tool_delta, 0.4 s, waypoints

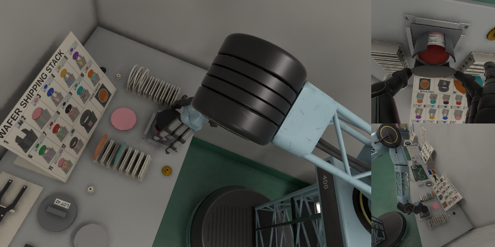R 115 900 456, -54 83 15, -26 0 -97, 96, tips 0 -60 176, 30 114 165, 0 59 178, -30 91 178. Camera 1008, 17 88 44, 98 -19 0

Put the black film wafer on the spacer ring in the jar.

R502500504501500500485t500502500i500500500m500497500r500500500
